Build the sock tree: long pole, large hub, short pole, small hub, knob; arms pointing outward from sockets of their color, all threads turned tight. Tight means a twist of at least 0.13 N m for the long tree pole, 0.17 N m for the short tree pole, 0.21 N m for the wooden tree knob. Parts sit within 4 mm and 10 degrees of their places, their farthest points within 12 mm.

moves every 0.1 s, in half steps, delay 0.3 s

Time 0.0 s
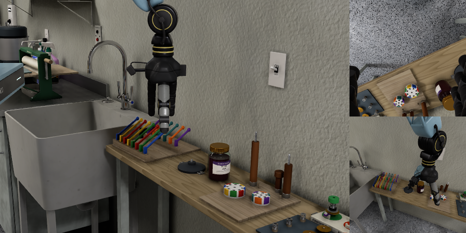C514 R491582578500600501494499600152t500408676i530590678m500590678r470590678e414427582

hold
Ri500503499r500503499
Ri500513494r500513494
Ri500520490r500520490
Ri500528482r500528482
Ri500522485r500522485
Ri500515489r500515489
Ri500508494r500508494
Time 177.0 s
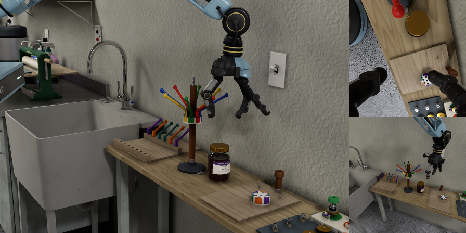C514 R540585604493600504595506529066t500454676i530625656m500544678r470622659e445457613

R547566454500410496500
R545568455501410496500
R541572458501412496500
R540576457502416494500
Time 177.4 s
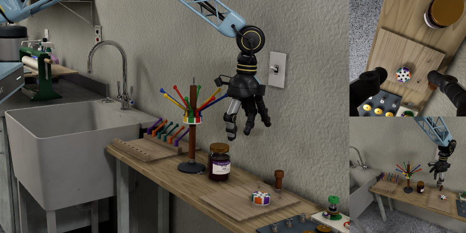C514 R551598594494600499555504583066t500454676i530625656m500544678r470622659e454470602

R535582458503418497500
R531588458503420497500
R522584465503434497500
R514570475501452496500
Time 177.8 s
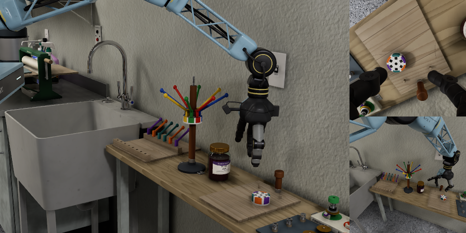C514 R560614584498600498493501600066t500454676i530625656m500544678r470622659e461485590

R506548485501468498500
R501530492501480498500
R500514496
R500504500
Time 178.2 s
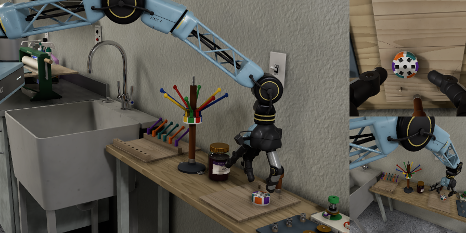C514 R564631577499600500451500587066t500454676i530625656m500544678r470622659e465502581

R499500502500500500500
R500500500
hold
hold
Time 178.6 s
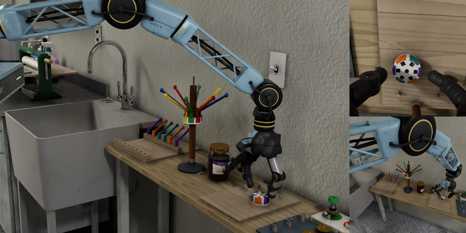C514 R564634577500600500445500584066t500454676i530625656m500544678r470622659e466505579

R502506501
R504516500
R502524501
R500526500
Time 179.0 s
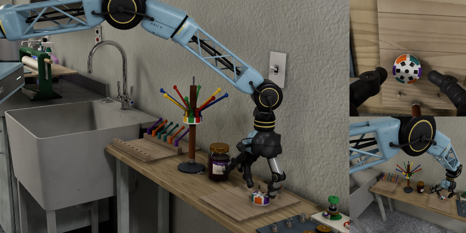C514 R564634576500600500445500584066t500454676i530625656m500544678r470622659e466505579

R500518500
R500506500501500498500
R500500500
hold
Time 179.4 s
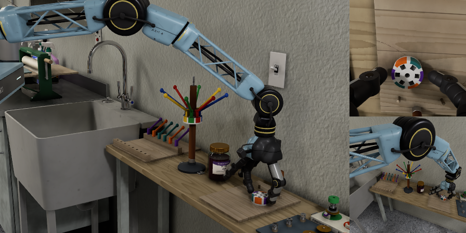C514 R565639576500600500445500584066t500454676i530625656m500544678r470622659e467509579

Rt500501500r500502498
R500502500t500504500m500496500
R498504499t500505500m500495500
R500506500r500503497
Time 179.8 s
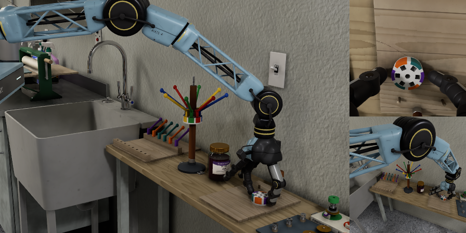C514 R565639576500600500445500584066t500454676i530625656m500544678r470622659e467509579

Rt500505500m500495500
Rt500505500m500495500
Rt500505500
Rt500505500m500495500
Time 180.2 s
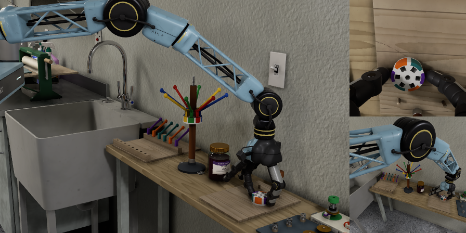C514 R565640576500600500445500584058t500458676i530625656m500539678r470621660e467510579

Rt500501500m500499500
R498486499t500505499i500497503m500491498r500502498
R497468501499502502500t500510498i500493506m500483496r500499501e497476507
R493450508500508500500t500513497i500493506m500478494r500495504e494454515
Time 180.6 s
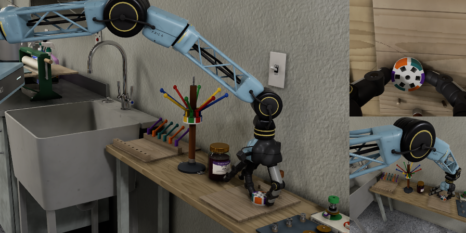C514 R565640576500600500445500584051t500462676i530625656m500536678r470621661e467510579

R484438520500518500500t500513497i500492506m500480495r500493506e489436517
R476424530500528500500t500515496i500492506m500480494r500492506e482418521
R471412538500536500500i500492506r500493505e477408528
R468408546500542500500i500492505r500495503e475408540
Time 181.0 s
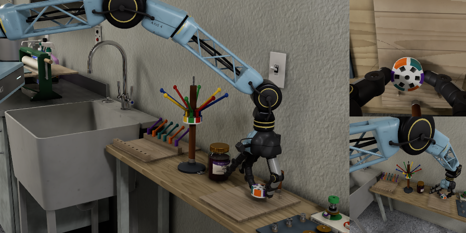C514 R564633578500600500449500586048t500463676i530619662m500534678r470617663e466505580

R467410548499546502500i500492505
R468410552501550503500i500492505r500501499
R466412551502552501500t500514497i500492505
R466414551500554500500i500492504
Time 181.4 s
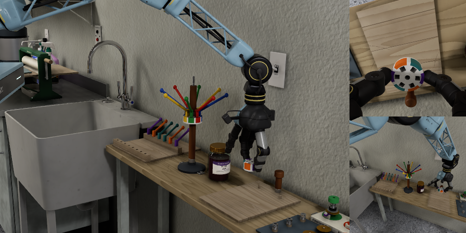C514 R558614586501600500475500597047t500463675i530609669m500534678r470606672e461485586

R464414555499556502500
R463416559501558503500
R463418559502560501500i500496502
R461420558500560500500
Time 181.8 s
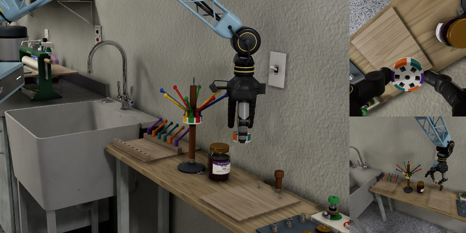C514 R550596597501600500515500599047t500463675i530600674m500534678r470603673e453467596

R460422562499558502500
R458426566499556502500
R458428566500556500500
R456430567500556500500e445456556
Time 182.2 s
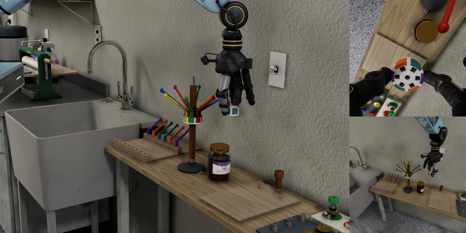C514 R542578610501600500556499583047t500463675i530596676m500534678r470603673e443453607

R451434569499554502500
R449444575500550500500
R447452578500546500500
R445468578502542501500
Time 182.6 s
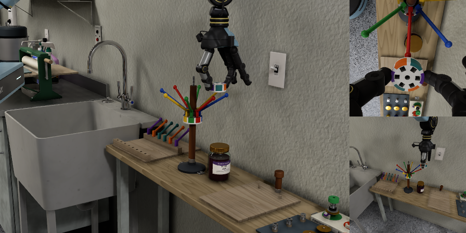C514 R532563625501600500585499552047t500463675i530595676m500534678r470603673e431442619

R446486580502536501500
R457502565499528502500
R471510544499518502500
R485510522500510500500
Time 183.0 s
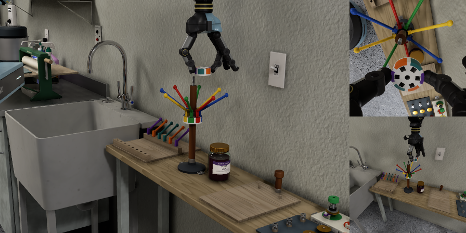C514 R521554641501600500598499521047t500463675i530595676m500534678r470603673e419435629

R495506507
R500500500502500501500
hold
hold
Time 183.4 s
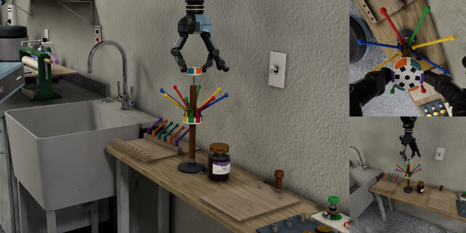C514 R515556650501600500600499509047t500463675i530595676m500534678r470603673e414433634

R498502499
R499506497499498502500
R501510498
R501512498
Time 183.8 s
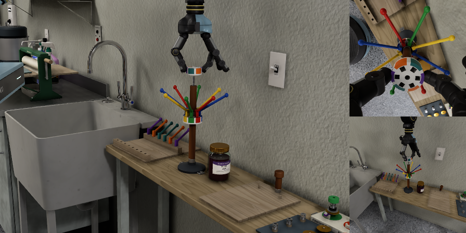C514 R515556650500600500600500509047t500463675i530595676m500534678r470603673e414433634

R498512499
R498510499
R500510500
R500510500
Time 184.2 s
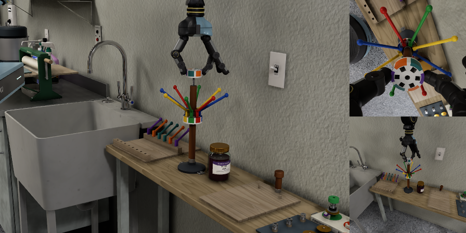C514 R515558650499600500599501510047t500463675i530595676m500534678r470603673e415434634

R500510500
R500510500
R500512500
R500512500
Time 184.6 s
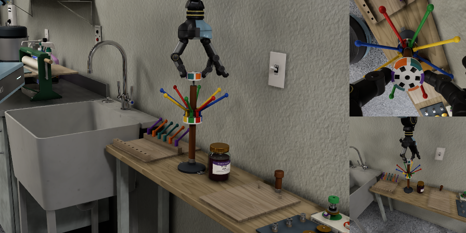C514 R515561650499600500600501510047t500463675i530595676m500534678r470603673e416435635

R500512500
R500510500
R500510500
R500510500
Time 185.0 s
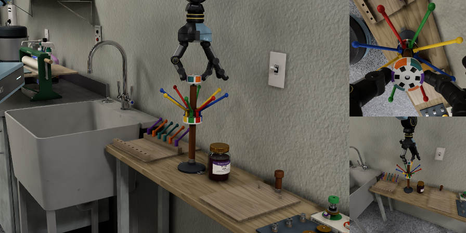C514 R515563650499600500600501510047t500463675i530595676m500534678r470603673e417436635

R498512499
R499510497
R501510498
R500500500
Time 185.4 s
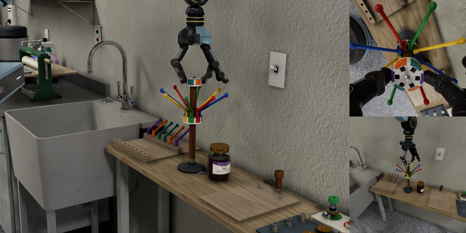C514 R515566650499600500600501510047t500463675i530595676m500534678r470603673e418437635

hold
hold
hold
hold
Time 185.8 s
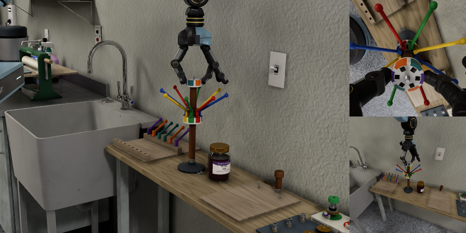C514 R515566650499600500600501510047t500463675i530595676m500534677r470603673e419437635

hold
R500502500t500509498m500487497r500503498
Rt500501500m500498500r500501500
R500504500t500499500m500501500
hold
Rt500499500
R500498500t500499500m500501500r500499501
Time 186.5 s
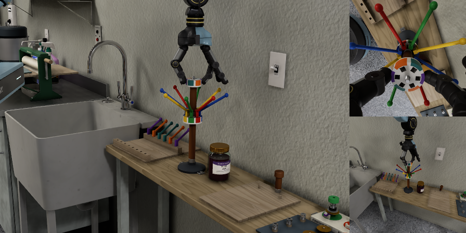C514 R515566650499600500600501510049t500463676i530595676m500535678r470603674e419437635

R500484500t500495500i500504498m500504500r500501499
R501468498t500493500i500515492m500507500r500511493
R502458494500496500500i500522487r500516489
R505456487498490499500t500497500i500522486m500503500r500516488
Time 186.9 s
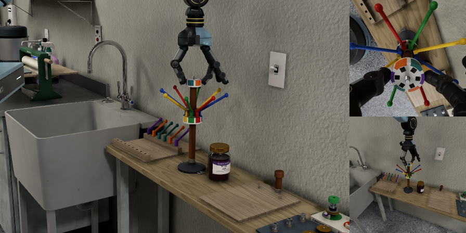C514 R515566650499600500600501510052t500461676i530595676m500536678r470603673e419437635

R511454470498478499500i500514490r500510492
R517454449498466499500i500509492r500509492
R525468426496454500500i500505495
R533488416494444500500
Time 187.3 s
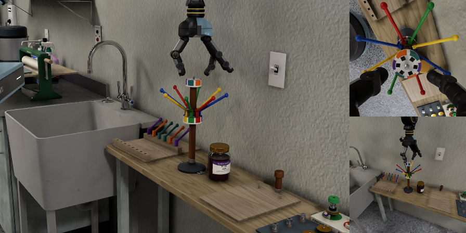C514 R516557648500600499599500515063t500456675i530617663m500542677r470616664e416434633

R546512417494434498500r500505496
R555532420493428495500
R563548428493422495500
R567556440496420494500i500501500r500501499
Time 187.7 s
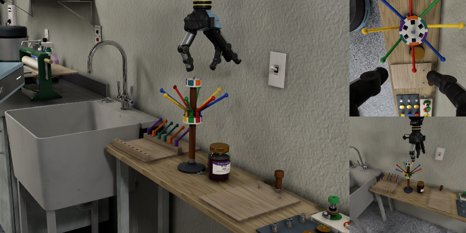C514 R522552632502600497586500551063t500456675i530623658m500542677r470621661e417432625

R568560449496420492500e552538451
R567560452497420490500e551542449
R567564459499420491500e554548441
R568568461501422492500e556554431
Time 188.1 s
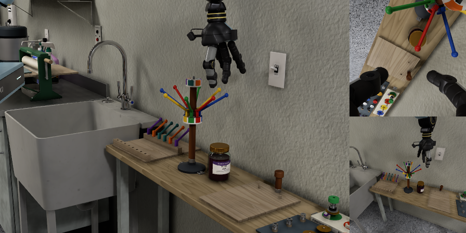C514 R536563618508600496544500590063t500456675i530625657m500542677r470625657e428438614

R567572463501426492500
R568574466503428493500
R568578468503432493500
R568580468505438493500
